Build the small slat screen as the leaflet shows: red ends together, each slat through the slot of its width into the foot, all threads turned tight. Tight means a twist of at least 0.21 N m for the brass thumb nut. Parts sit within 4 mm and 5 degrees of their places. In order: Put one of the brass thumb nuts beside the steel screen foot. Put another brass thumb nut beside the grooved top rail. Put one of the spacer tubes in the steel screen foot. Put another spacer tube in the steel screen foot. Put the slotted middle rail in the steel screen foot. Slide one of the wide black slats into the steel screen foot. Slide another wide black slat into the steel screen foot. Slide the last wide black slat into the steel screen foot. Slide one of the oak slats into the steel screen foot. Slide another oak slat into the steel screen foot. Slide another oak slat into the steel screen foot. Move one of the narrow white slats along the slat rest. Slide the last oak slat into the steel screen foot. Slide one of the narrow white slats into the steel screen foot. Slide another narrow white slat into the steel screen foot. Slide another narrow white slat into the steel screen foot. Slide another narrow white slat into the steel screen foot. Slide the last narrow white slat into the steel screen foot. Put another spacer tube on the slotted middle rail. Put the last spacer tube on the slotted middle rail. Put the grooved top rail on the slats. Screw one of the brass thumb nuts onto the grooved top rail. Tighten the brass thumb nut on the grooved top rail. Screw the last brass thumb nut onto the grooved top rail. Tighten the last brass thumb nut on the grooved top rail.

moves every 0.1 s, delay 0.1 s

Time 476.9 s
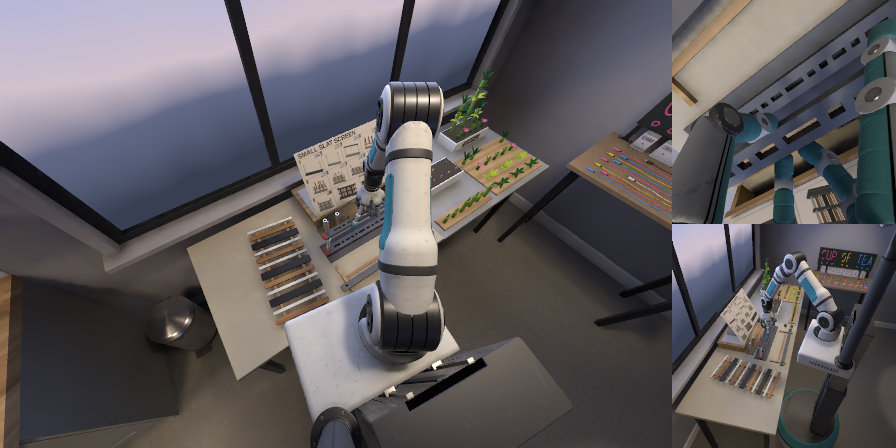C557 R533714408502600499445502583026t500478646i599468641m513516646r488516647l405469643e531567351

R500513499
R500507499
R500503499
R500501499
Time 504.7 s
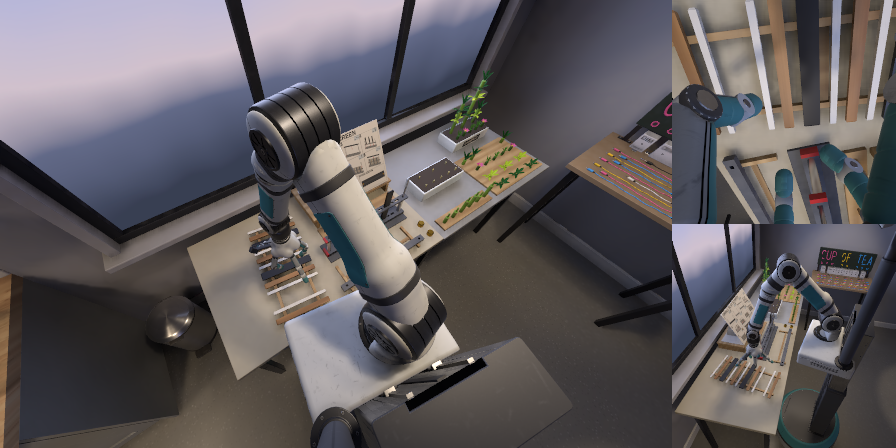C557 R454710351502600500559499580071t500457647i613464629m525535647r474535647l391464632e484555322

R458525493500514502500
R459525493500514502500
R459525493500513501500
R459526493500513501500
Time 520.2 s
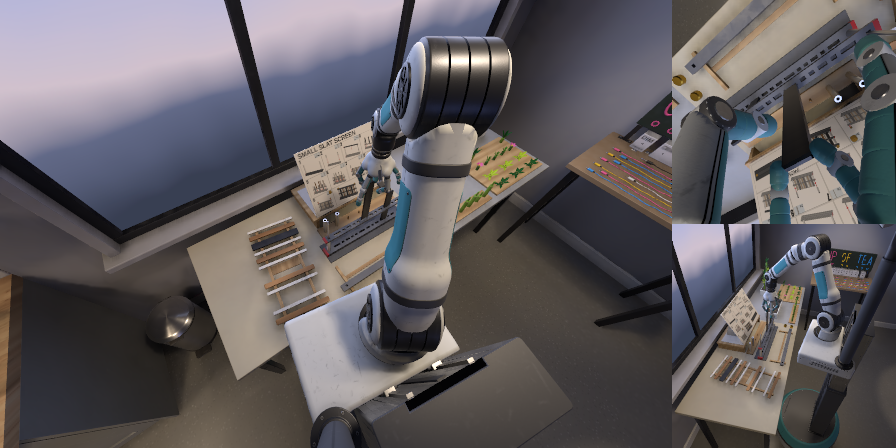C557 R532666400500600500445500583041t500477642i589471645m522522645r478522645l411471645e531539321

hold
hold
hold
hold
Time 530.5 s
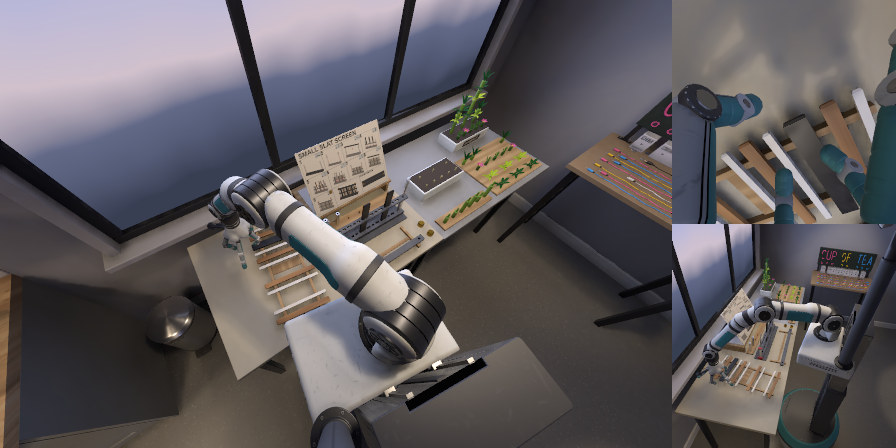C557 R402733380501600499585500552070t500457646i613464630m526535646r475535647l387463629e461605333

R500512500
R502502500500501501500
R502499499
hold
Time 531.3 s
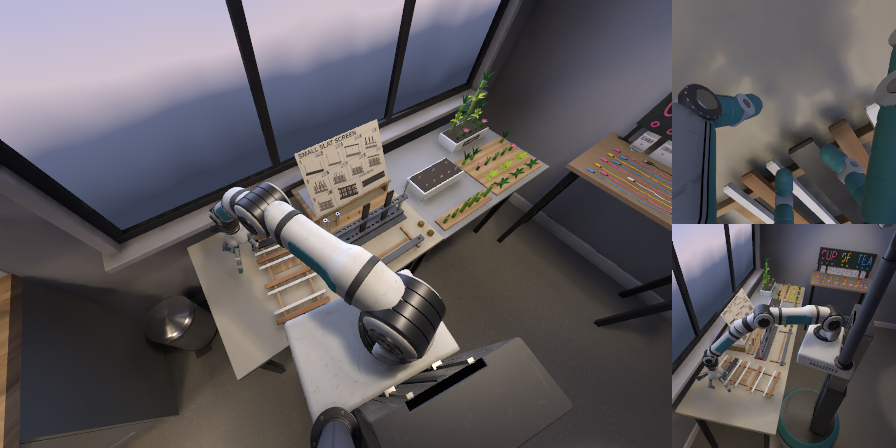C557 R399743379500600500590500543070t500457646i613464630m526535646r475535647l387463629e460612333

R502512500t500501500m499499500r501499500
R502509499t500504500m497496500r503496500
R501503499
Rt500504500m497496500r503496500
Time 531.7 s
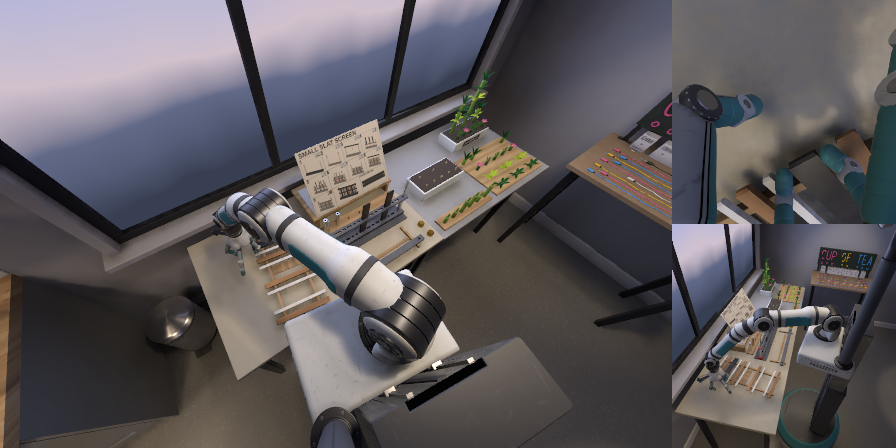C557 R400748379500600500590500543067t500458646i613464630m525534646r476533647l387463629e460617333

Rt500504500m499499500r501499500
R501499500t500499500
Rt500501499i499500501m498498499r502498499l503501503
Ri497501503l504501504
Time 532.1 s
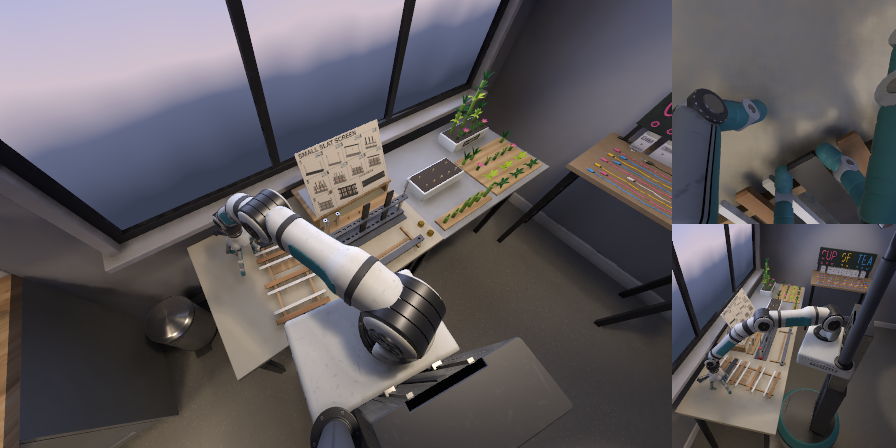C557 R400748379500600500590500543061t500463646i613464630m523531647r477531647l387463629e460617333

Rt500503499i496501504r503497499l506502505
R501495499t500502500i496501503l506502505
R502490499i497501503
R503480500i497501502l505502503
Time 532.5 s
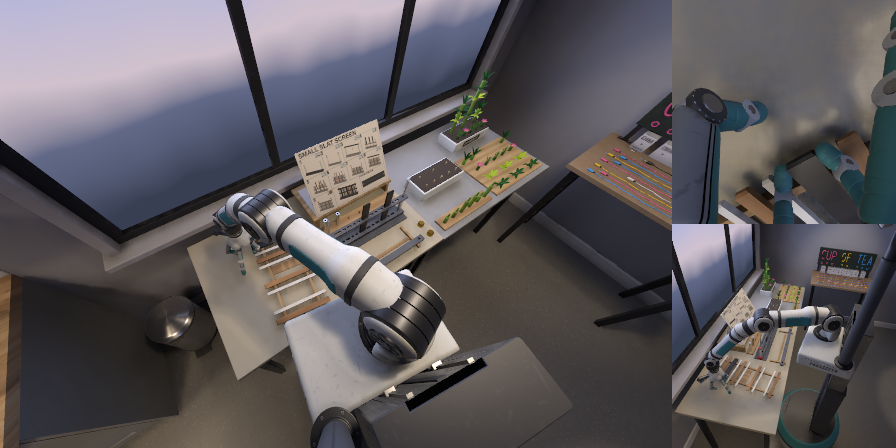C557 R400748379500600500590500543057t500464645i608465633m523530646r478529646l393465634e460617333

R505470501i496501503l504501503
R509460504
R514454506i497501502
R520452509i497501502
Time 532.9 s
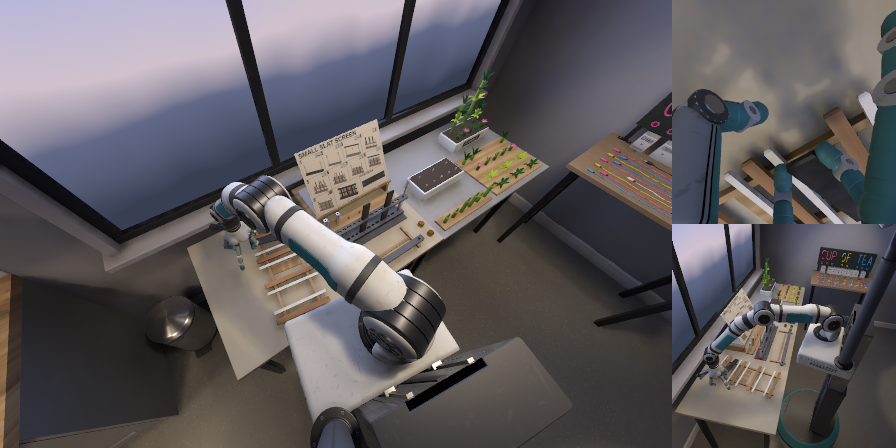C557 R402736380500600500590500543057t500465645i604466636m523530646r478528646l398467638e462604333

R526453511500500499500
R531456513
R535459515
R538464517
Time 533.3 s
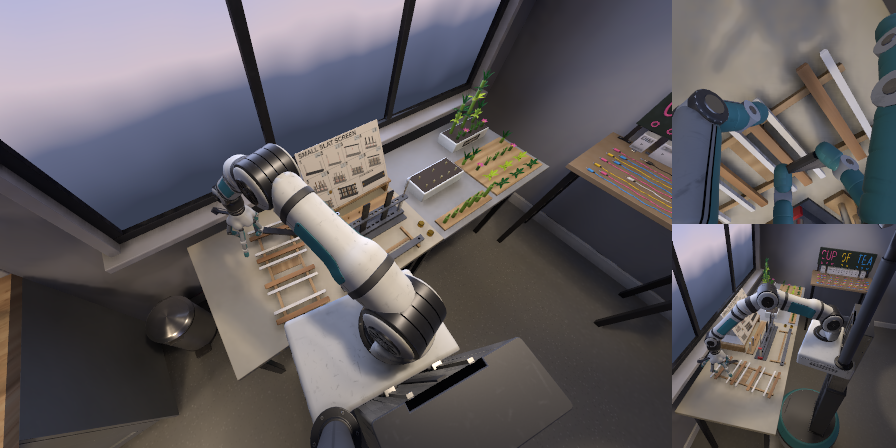C557 R412716385500600500590500543057t500465645i602467638m523530646r478528646l398467638e469585334

R539470517
R538474516
R535476516
R529477513
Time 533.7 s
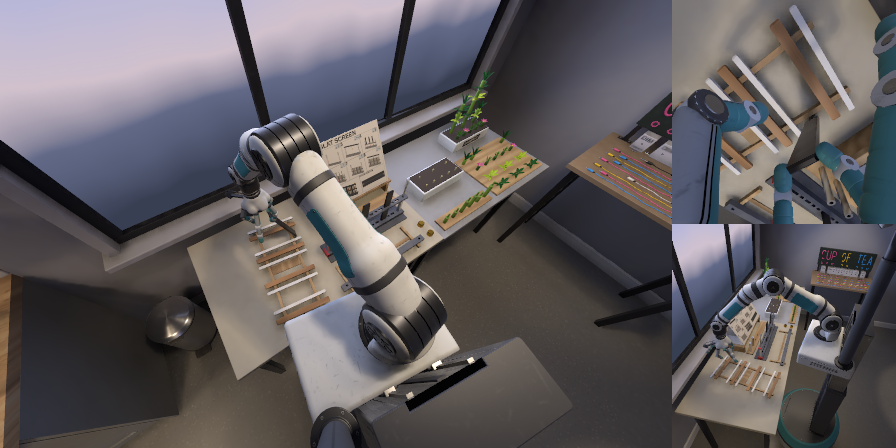C557 R428702393500600500590500543057t500465645i602467638m523530646r478528646l398467638e480572336

R523477509
R515479506
R509483503
R505489502r502500500
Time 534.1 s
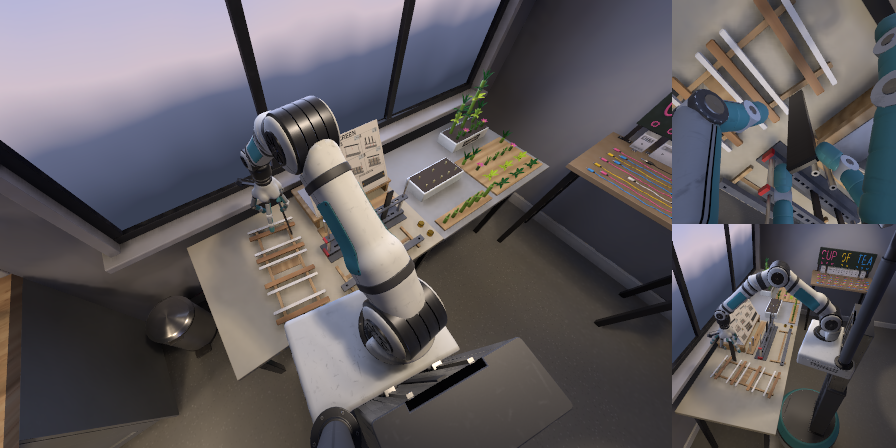C557 R438692398500600500590500543057t500465645i602467638m523530646r478528646l398467638e486565335

hold
hold
hold
R501499499
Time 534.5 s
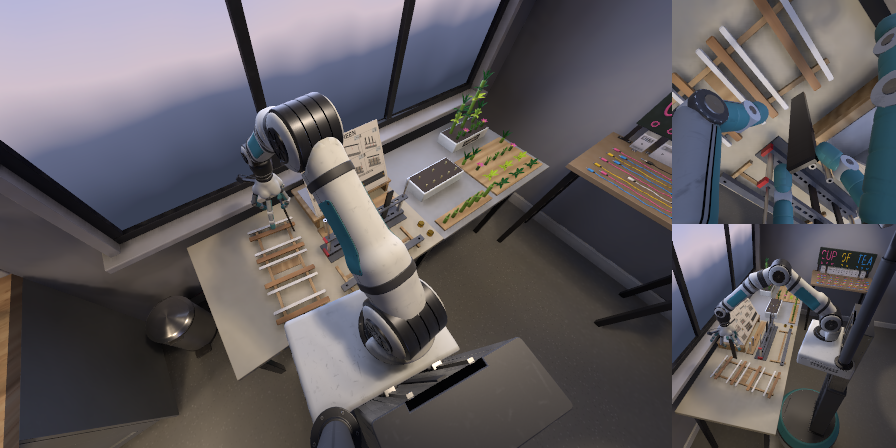C557 R439690398500600500590500543057t500465645i602467638m523530646r478529646l398467638e488563335

hold
hold
hold
hold
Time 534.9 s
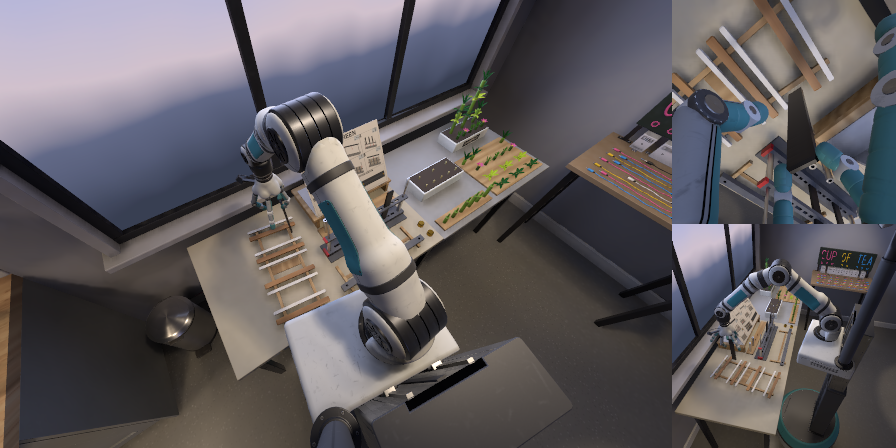C557 R439690398500600500590500543057t500465645i602467638m523530646r478529646l398467638e487563335

hold
hold
R502498499
R503498499500499500500t500503499m496497499r504497498
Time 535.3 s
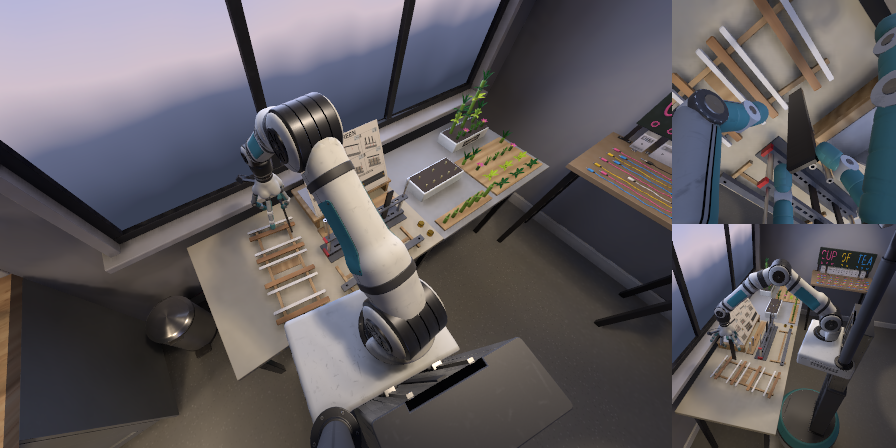C557 R439690398500600500590500543057t500465645i602467638m523530646r478529646l398467638e487563335

R506497499500497500500t500507498i496501502m494494498r506494497l503501502
R509495499500495500500t500508497i494502504m493493497r506493497l505502503
R512493498500492500500t500507498i493502504m492493498r507494498l506502504
R515492498500490500500i494502504m492495498r507495498l506502504
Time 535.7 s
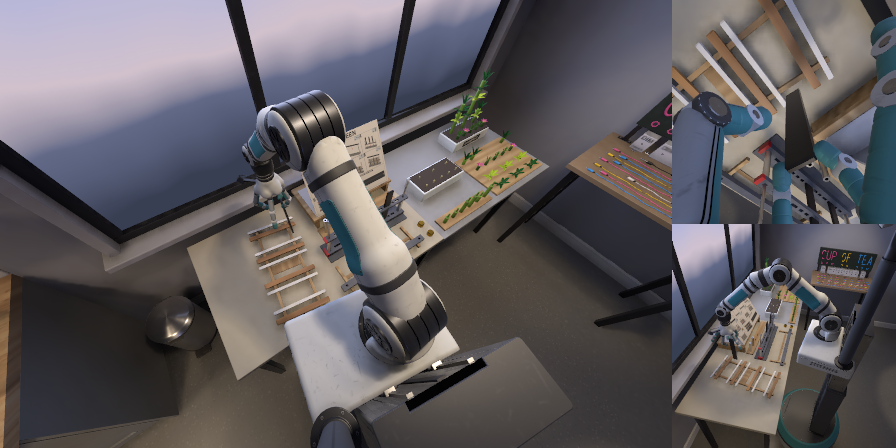C557 R441689398500600500588500547048t500471644i599468640m523526645r479524645l401467640e489562334

R519489498500487501500i494502503l505502503
R523488497500485500500i495502503m493497498
R525487497500484500500
R525487497500483500500i498501501l502501501
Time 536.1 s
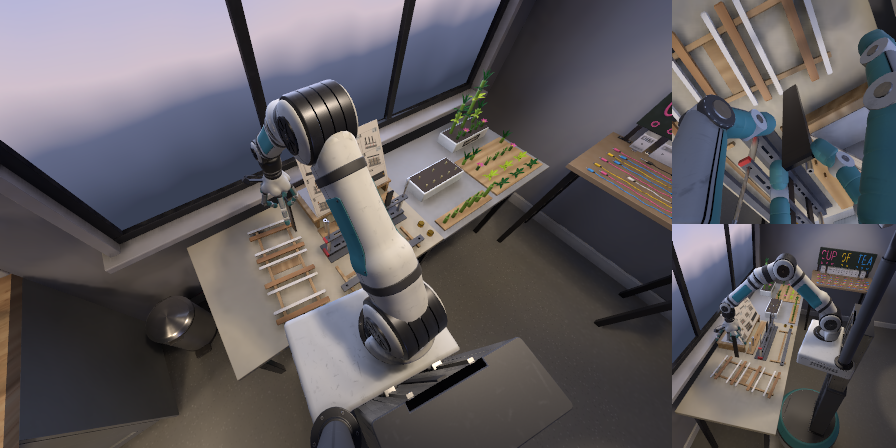C557 R449685397500600500578500563042t500475643i591470644m522523645r478521645l407470644e493557332

R526486497500483500500l502501501
R526486496500483500500l502501501
R526486497500483500500l502500501
R525486497500483499500
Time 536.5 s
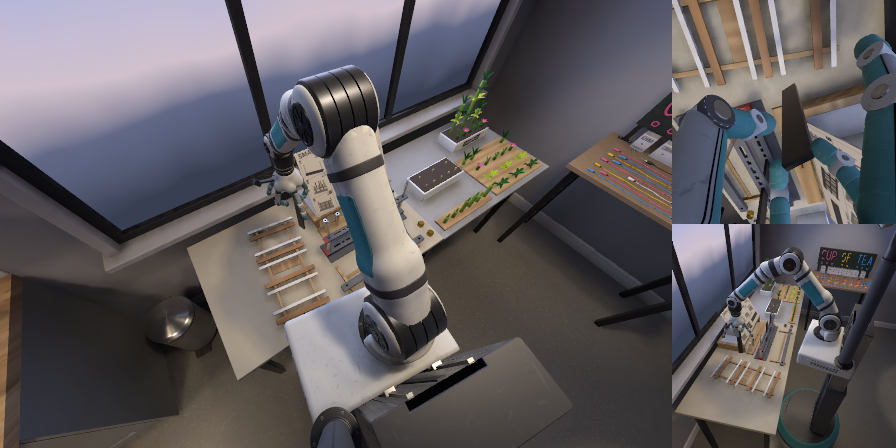C557 R458680396500600501561500579042t500475643i589471645m522523645r479521645l409471644e500551329

R526486497500483499500
R526487497499483500500
R526487497499483500500
R526486497500482500500
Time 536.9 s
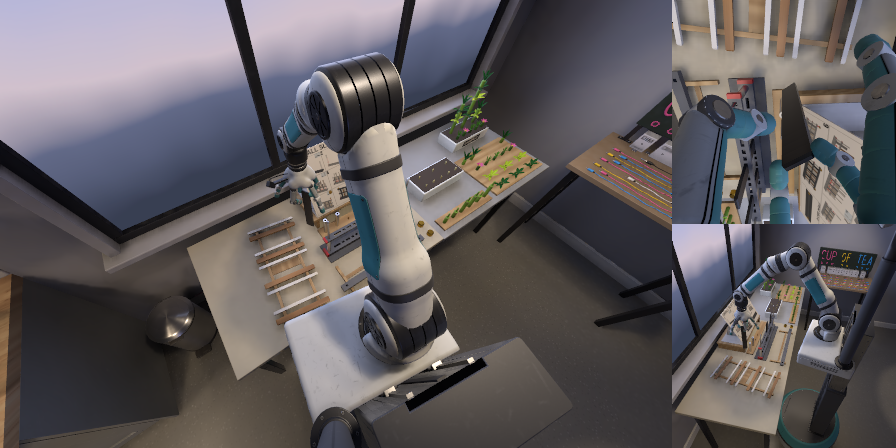C557 R470674395500600500535500594042t500475643i589471645m522523645r479521645l410470645e506545325

R526486496500482500500
R526486496500483500500
R525487496500483499500
R525487496500483499500
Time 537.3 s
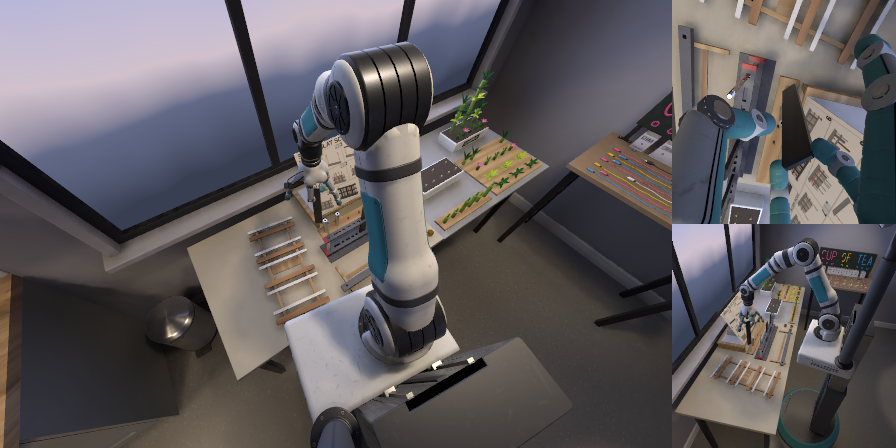C557 R481668394499600500508500600042t500475643i589471645m522523645r479521645l410470645e512541321

R524488495500483500500
R523489493500483500500
R522491491500483500500
R521493488500483500500
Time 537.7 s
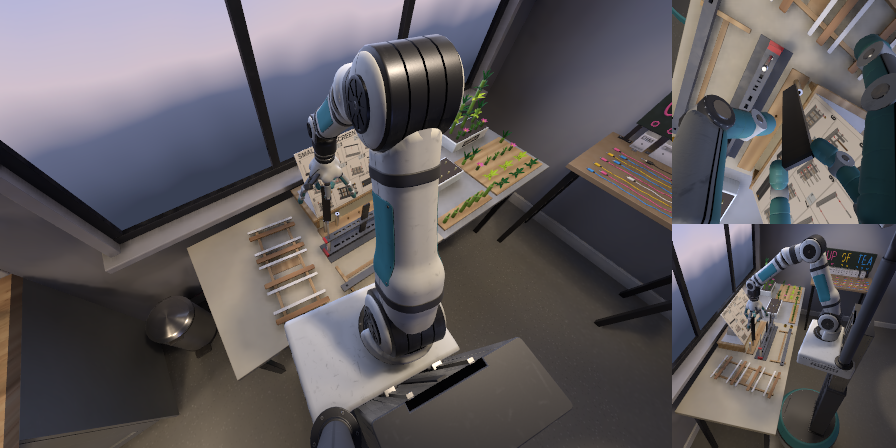C557 R491663392500600500481500598042t500475643i589471645m522523645r479521645l410470645e518537316

R518494487500484499500
R515495487500485499500
R513497487500487500500
R511498488500489500500
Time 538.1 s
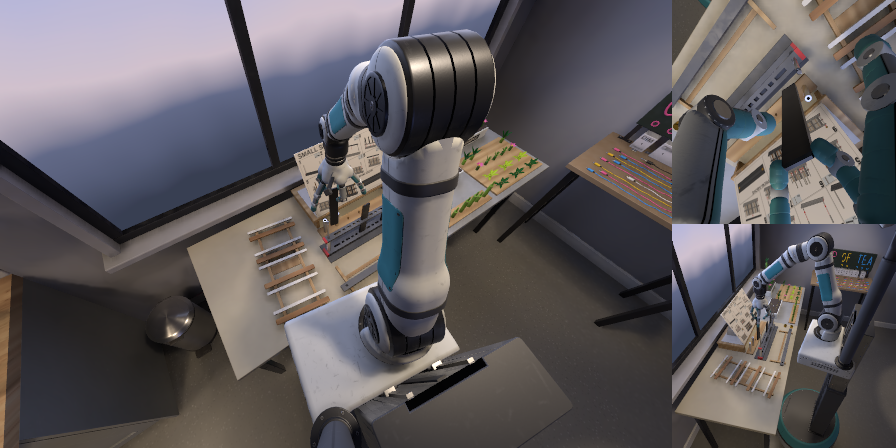C557 R499661387500600500457500590042t500475643i589471645m522523645r479521645l410470645e521534310

R508498491500492500500
R505499493500495500500
R503499496
R502499497500499500500
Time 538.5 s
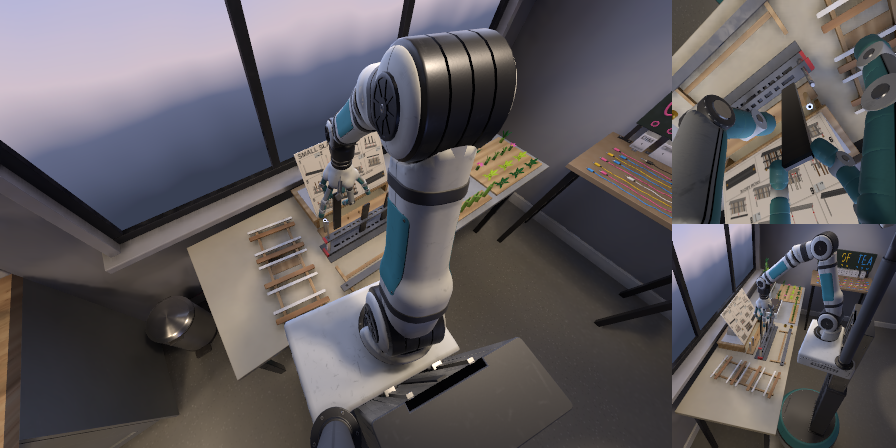C557 R502660383500600500446500584042t500475643i589471645m522523645r479521645l410470645e523533306

hold
hold
hold
hold
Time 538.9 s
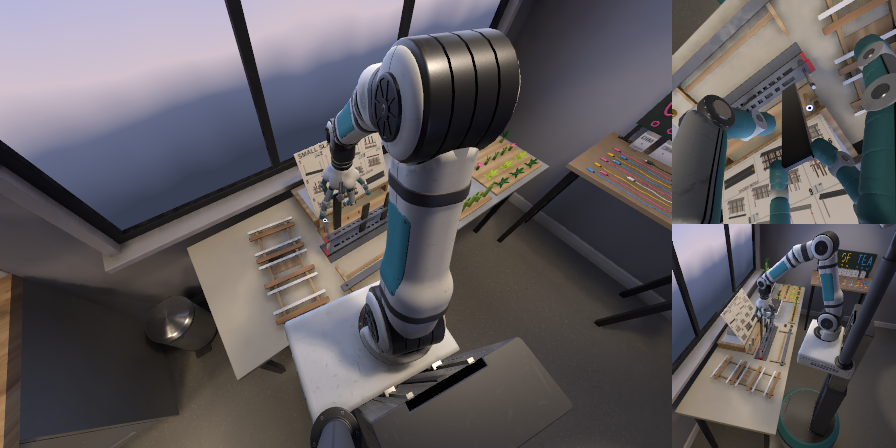C557 R503660382500600500445500583042t500475643i589471645m522523645r479521645l410470645e523533306

hold
hold
hold
hold
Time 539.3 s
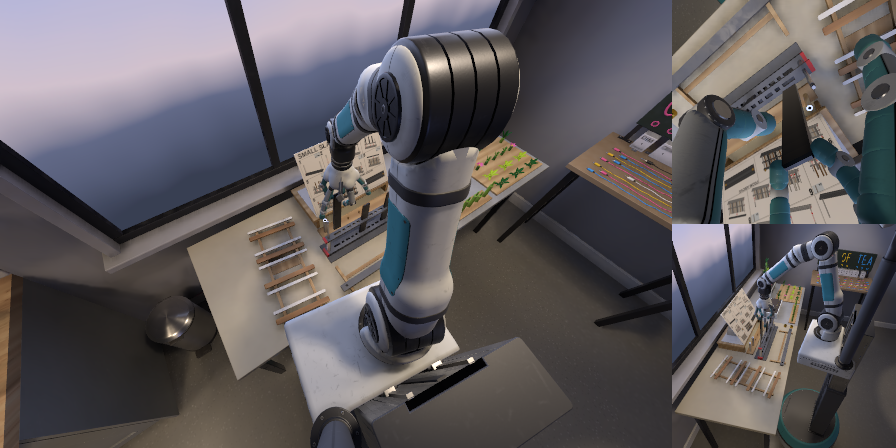C557 R503660382500600500445500583042t500475643i589471645m522523645r479521645l410470645e523533306

hold
hold
hold
hold
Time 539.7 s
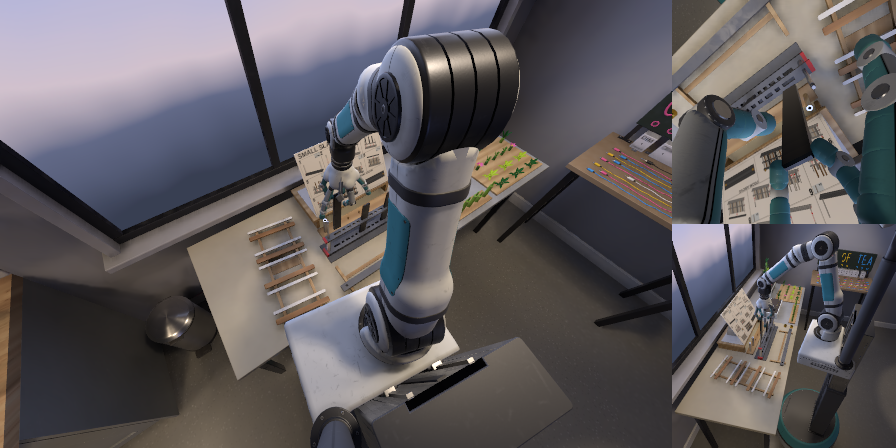C557 R503660382500600500445500583042t500475643i589471645m522523645r479521645l410470645e523533306

hold
hold
hold
hold
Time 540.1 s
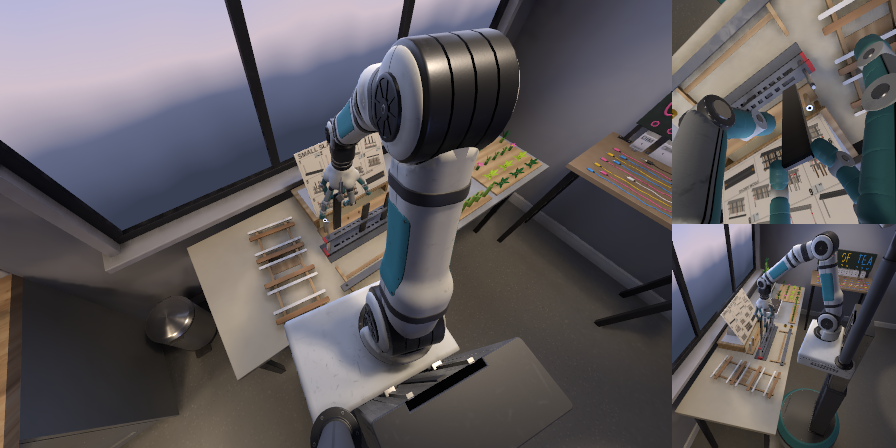C557 R503660382500600500445500583042t500475643i589471645m522523645r479521645l410470645e523533306

hold
hold
hold
hold
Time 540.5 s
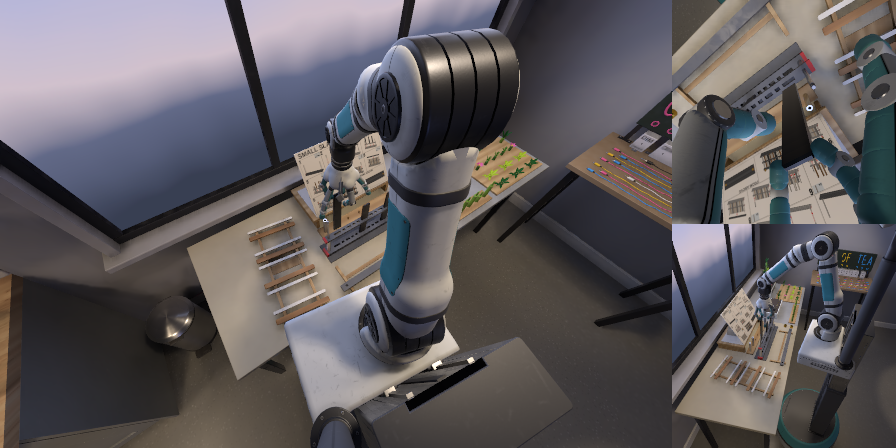C557 R503660382500600500445500583042t500475643i589471645m522523645r479521645l410470645e523533306

hold
hold
hold
hold
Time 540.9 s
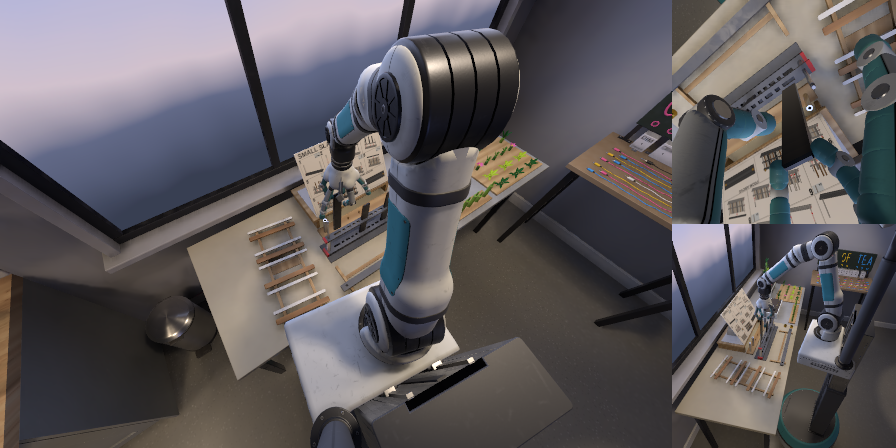C557 R503660382500600500445500583042t500475643i589471645m522523645r479521645l410470645e523533306

hold
hold
hold
hold
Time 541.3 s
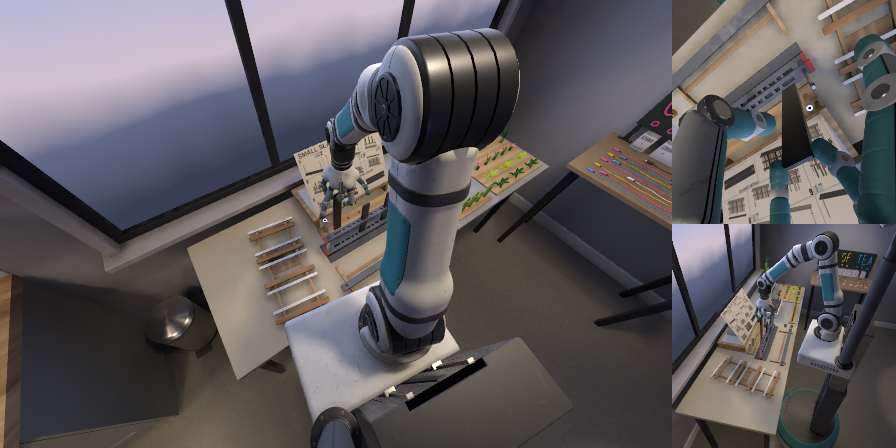C557 R503660382500600500445500583042t500475643i589471645m522523645r479521645l410470645e523533306

hold
hold
R502501499
R502503498
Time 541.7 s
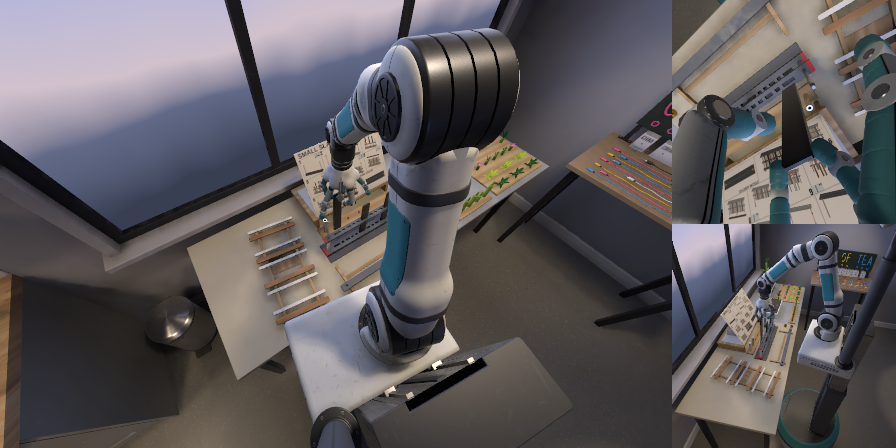C557 R503660382500600500445500583042t500475643i589471645m522523645r479521645l410470645e523533306

R501505498
R501507497
R502508497
R502508497500500500500
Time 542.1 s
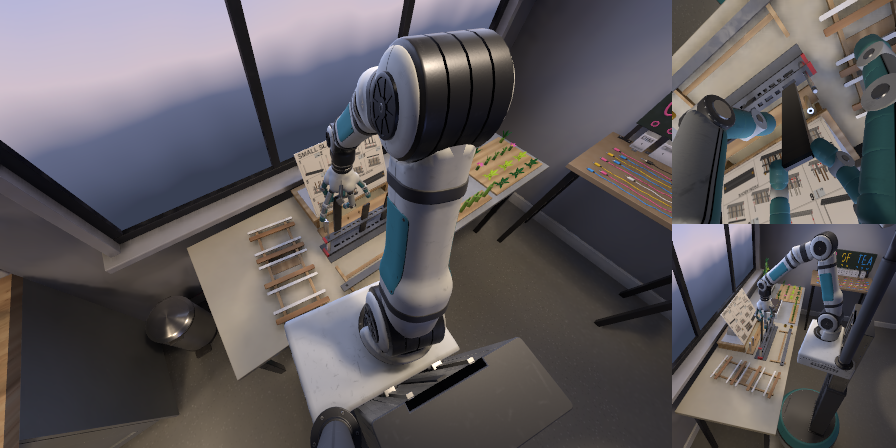C557 R503663381500600500445500583042t500475643i589471645m522523645r479521645l410470645e523533307

R501506497
R501503498
R501501499
hold
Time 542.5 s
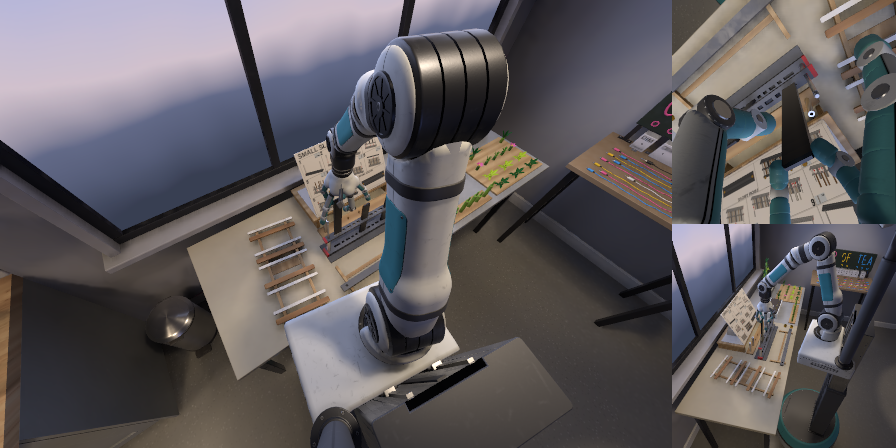C557 R503666381500600500445500583042t500475643i589471645m522523645r479521645l410470645e522534308

hold
hold
hold
hold
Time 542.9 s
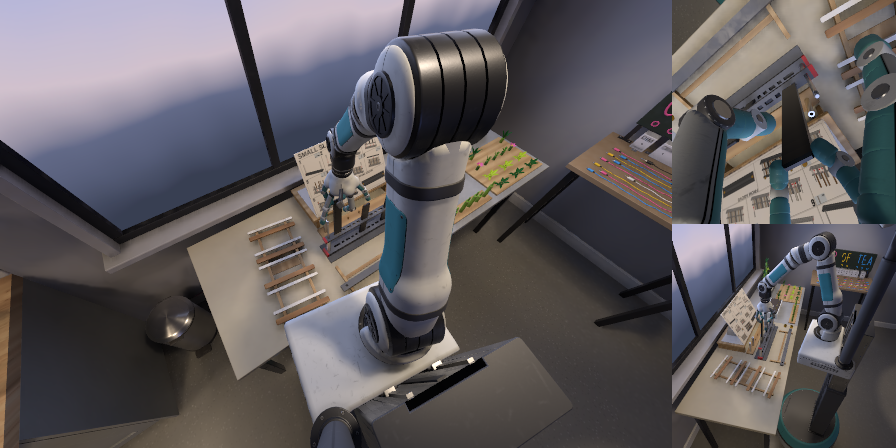C557 R503666381500600500445500583042t500475643i589471645m522523645r479521645l410470645e522534309

hold
hold
hold
hold
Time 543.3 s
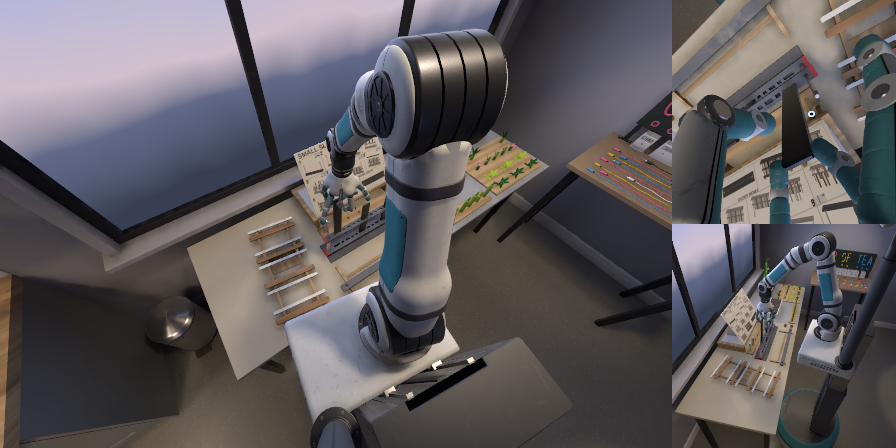C557 R503666381500600500445500583042t500475643i589471645m522523645r479521645l410470645e522534309

hold
hold
hold
hold
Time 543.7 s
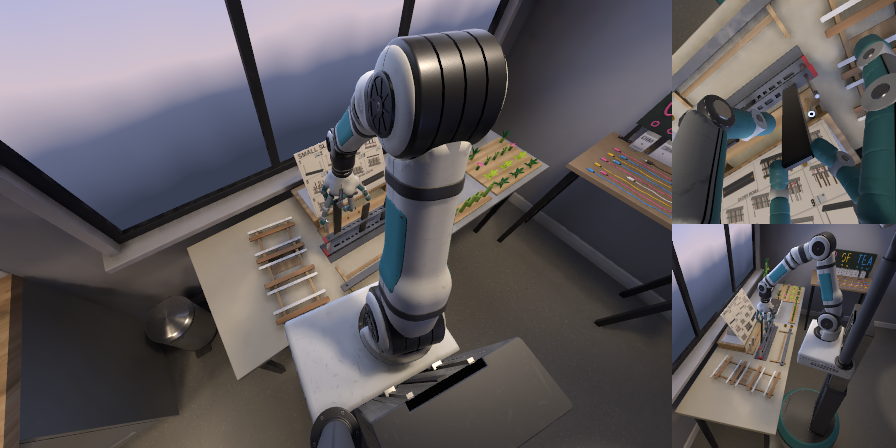C557 R503666381500600500445500583042t500475643i589471645m522523645r479521645l410470645e522534309

hold
hold
hold
hold
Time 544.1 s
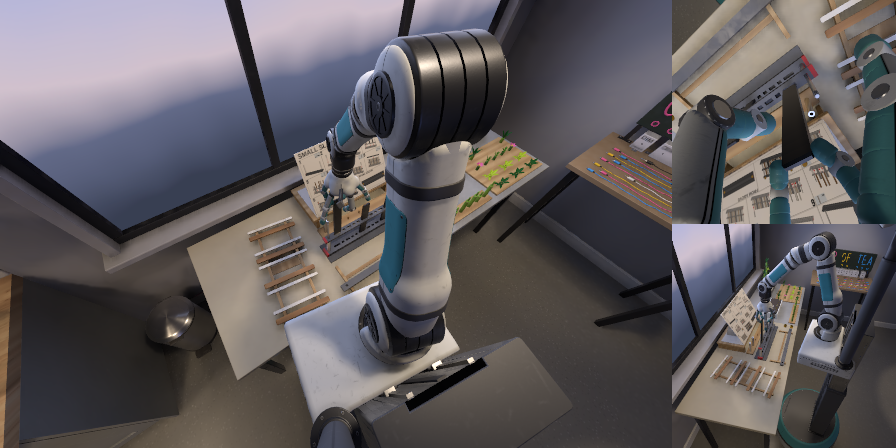C557 R503666381500600500445500583042t500475643i589471645m522523645r479521645l410470645e522534309

hold
hold
hold
hold
R501500499
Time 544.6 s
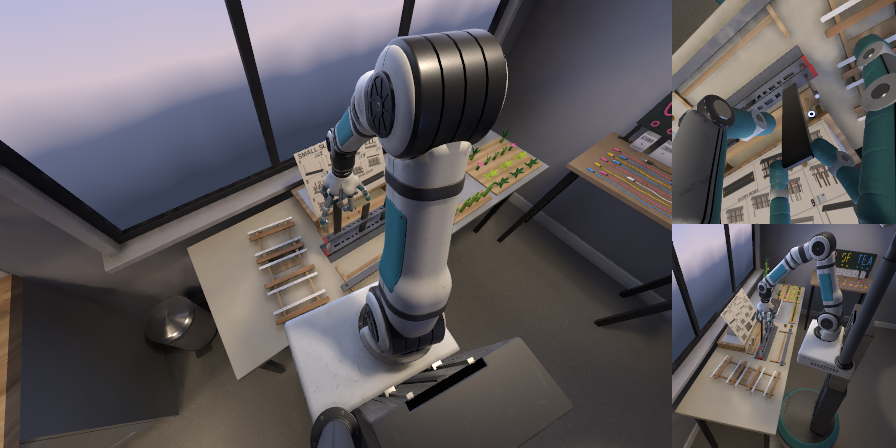C557 R503666381500600500445500583042t500475643i589471645m522523645r479521645l410470645e522534309

R501502499
R501503499
R501502499
R501502499
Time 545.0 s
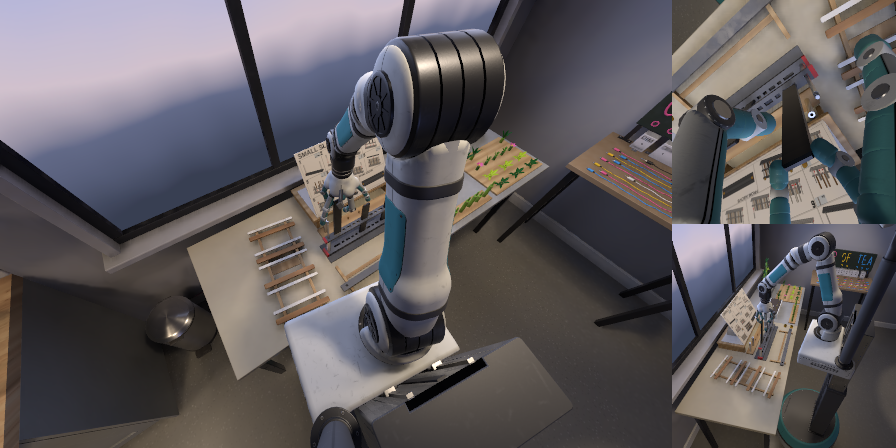C557 R503667381500600500445500583042t500475643i589471645m522523645r479521645l410470645e522534309

R501503499
R501502499
R501501499
hold
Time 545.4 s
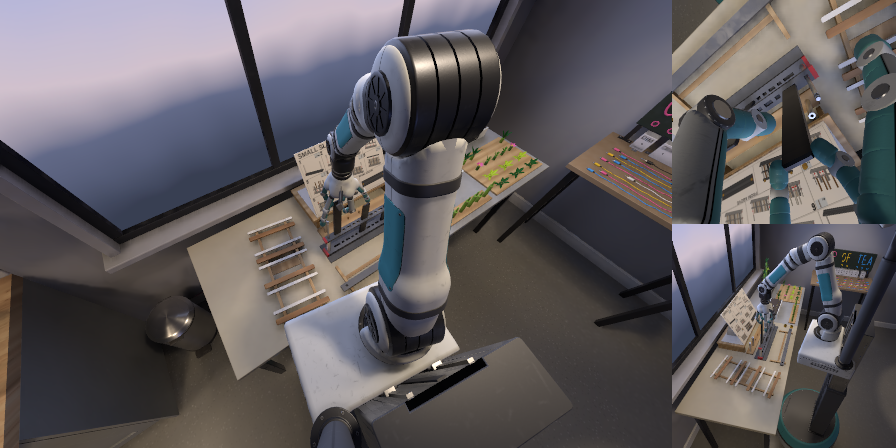C557 R503668381500600500445500583042t500475643i589471645m522523645r479521645l410470645e522534310

hold
hold
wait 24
R502503500500499500500
R503510501499498501500
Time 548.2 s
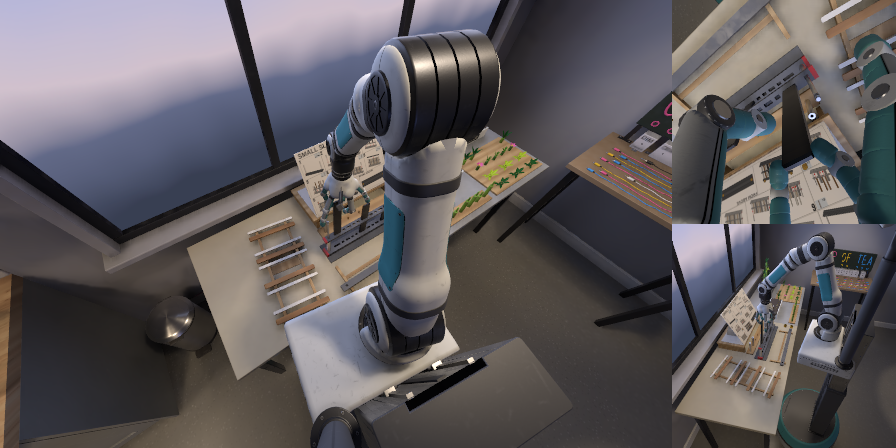C557 R503669381500600500445500583042t500475643i589471645m522523645r479521645l410470645e522535310

R503521502499498501500
R503531501500498500500
R502537500
R501537499
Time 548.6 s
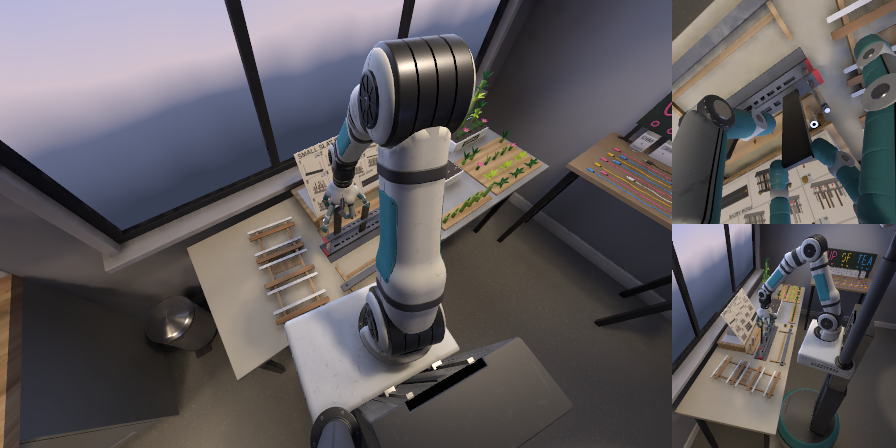C557 R504680382500600499442501582042t500475643i589471645m522523645r479521645l410470645e520538318

R501530499
R501521499
R501513499
R501508499m494497498r505498498
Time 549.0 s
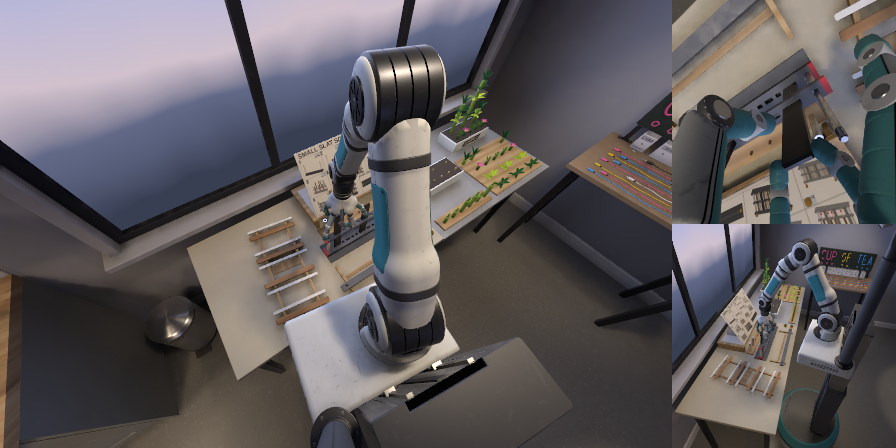C557 R504692381500600499442501582042t500475643i589471645m522523645r479521645l410470645e518544327

R501506499t500495502i506498497m497501500r502502500l494498497
R502505498t500485503i515495491m503509501r496510501l484495490
R503504497t500480504i517494489m507515502r493516502l484495489
R502504497t500484502i515495489m506514501r493515501l488496491
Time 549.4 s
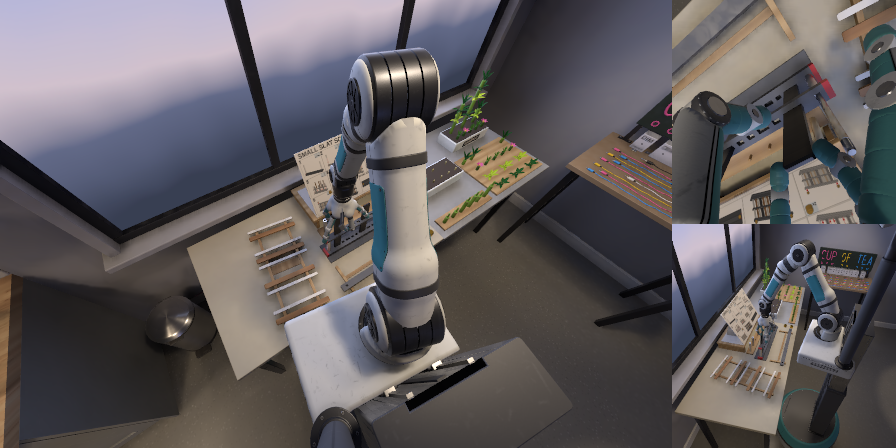C557 R504695381500600499442500582055t500465645i599468640m524527646r476526645l400467640e517546330

R502505497i511496491r497510501l489497491
R502505498i507498494m501504500
R502502498
R502500497
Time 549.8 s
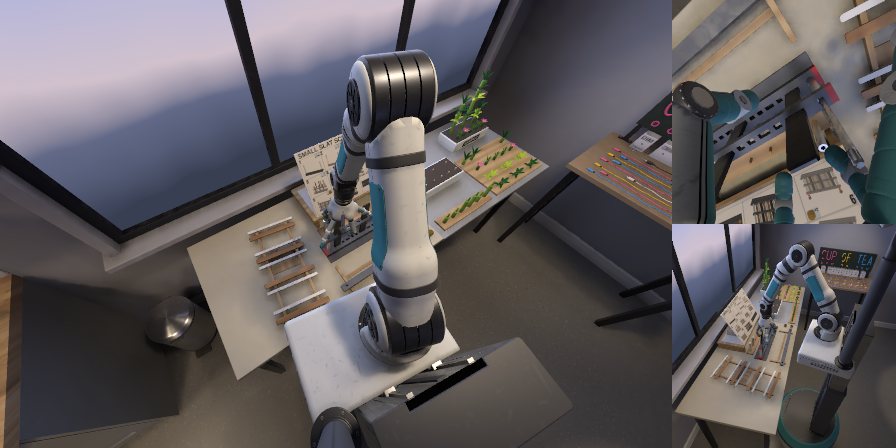C557 R505698380500600499442500582079t500453646i612464630m528538647r472539647l388464630e517547331

hold
hold
hold
R501494500
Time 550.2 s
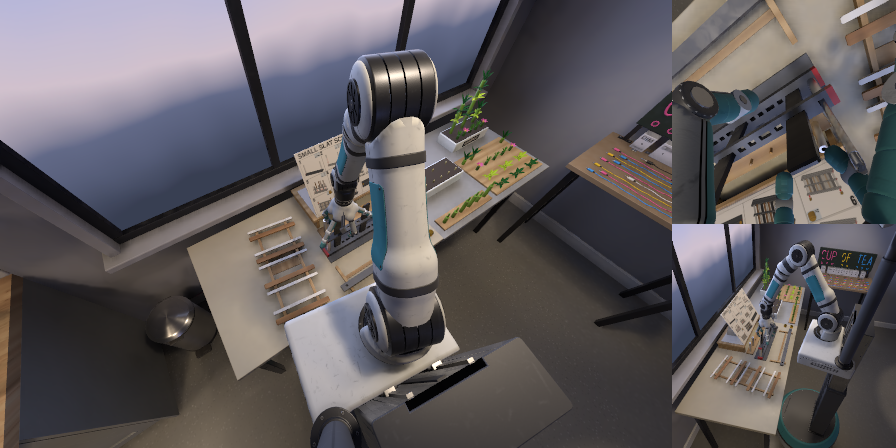C557 R505698380500600499442500582079t500453646i613463629m528538647r472539647l387464629e517547331

R501487499
R501477499500502500500
R500469499500504500500t500501500m499499500r501498500
R493468495500509500500t500505500m497496500r503495500
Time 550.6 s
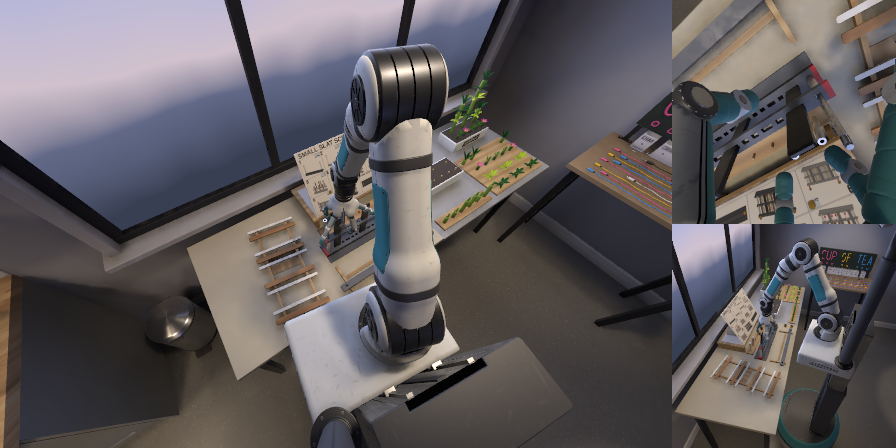C557 R505690380500600499444500583079t500453646i613463629m528538647r472539647l387464629e518544327

R484474490500514500500t500508500m495493500r505493500
R473485485500517500500t500510500m493491500r506492500
R463495480500518500500t500502500i499500501m498498500r501498500l501500500
R459499478500518500500t500506498i497501503m496495498r504495498l504501503
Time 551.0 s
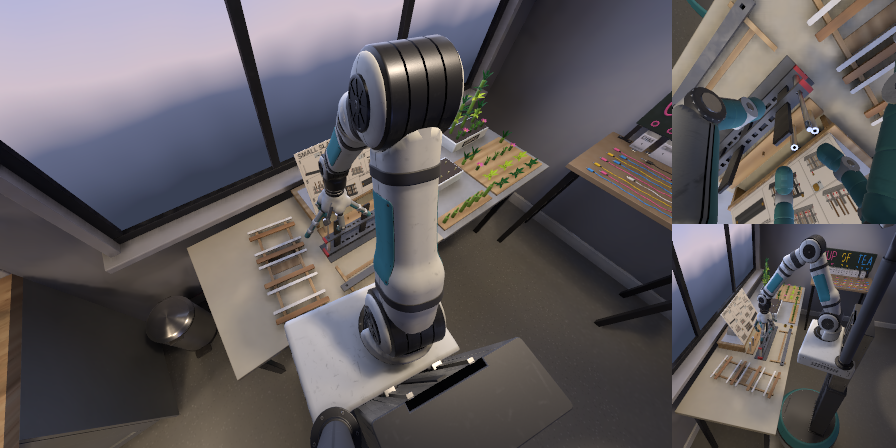C557 R495681375500600500464500593061t500462646i613463629m523531647r477531647l387464629e517538317

R459500477500517501500t500502500i500499500m499498500r501498500l499500500
R460500477499517501500i500500499m499499500r501499500l499500499
R461501478499518501500t500504499i499501501m497496499r503496499l502501502
R463505479500518501500t500501500i501500499m499499500r501499500l499499499
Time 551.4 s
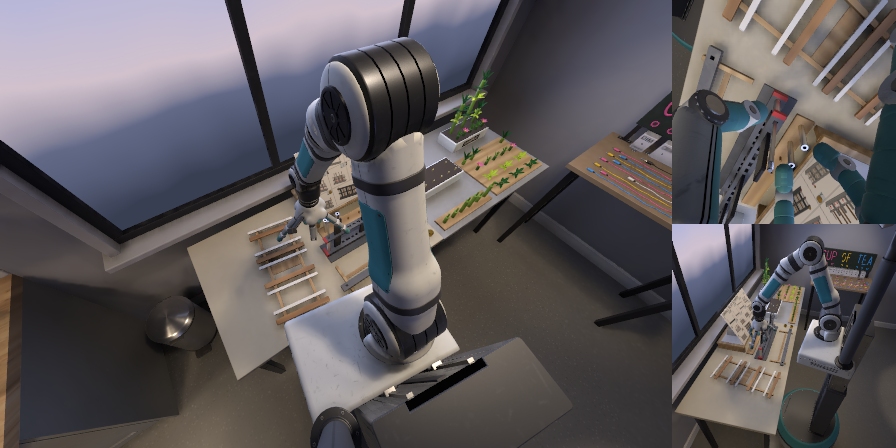C557 R477682365500600500490500599056t500464646i611464630m521529646r479529646l388464630e510538313

R465510479500518501500t500502500i501500500m499498500r501498500l500499500
R466516481500518501500t500499501i501499499m501501501r499501501l498499499
R468520483500518501500t500502500i499500501m499499500r501499500l500500501
R471526484500517501500t500499500i500500499m500501500r500501500l500501500
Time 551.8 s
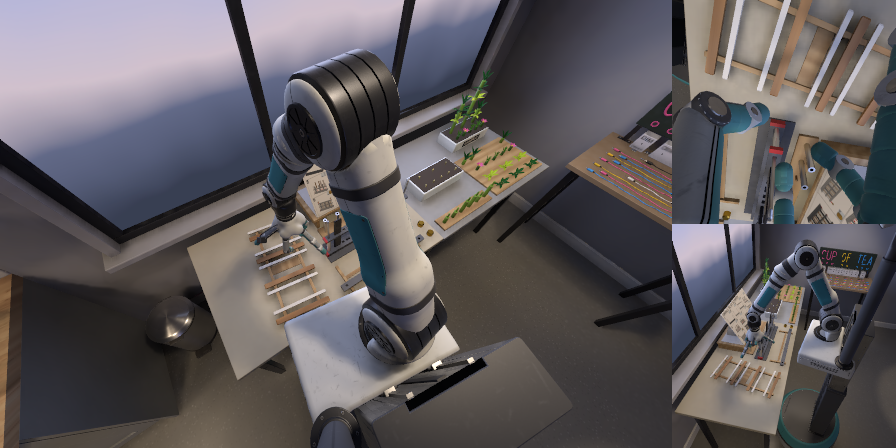C557 R461688356500600500518500598052t500466646i612463630m520528646r480528646l387463629e501540313

R473530484500517500500
R473532484500518500500l499500499
R474533485500518501500i504499496
R475534485500518501500i504499496
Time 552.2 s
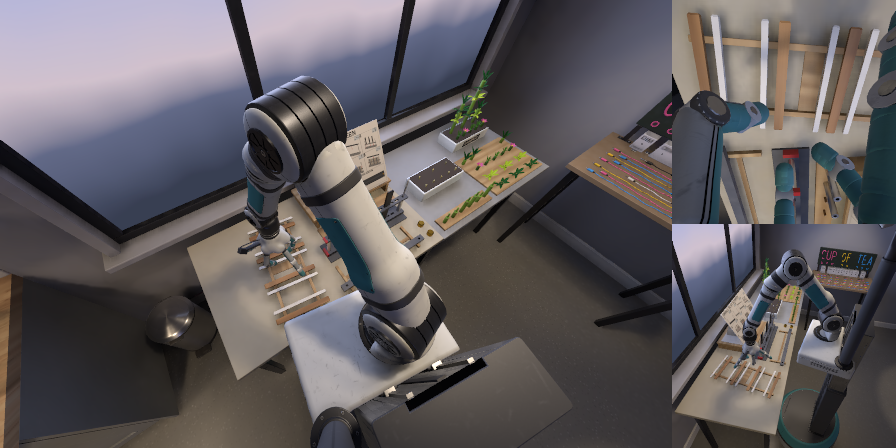C557 R448701349501600500544500590053t500465646i609464632m520528646r480528646l388464629e488549316

R474534485500518501500
R473533485500517501500
R474533485500517501500
R474534485500518501500
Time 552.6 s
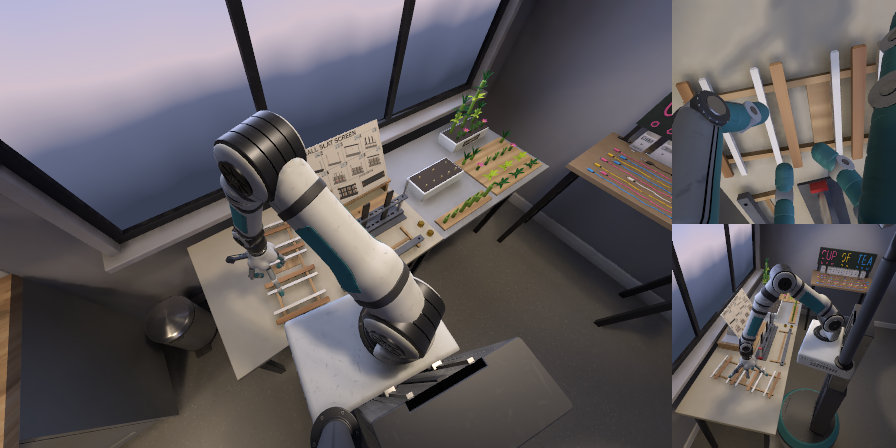C557 R437715344501600500564500577054t500465646i610464632m520528646r480528646l387464629e474561318

R475534485500518501500
R477535486500517500500
R481534489500517500500
R490529493501514501500
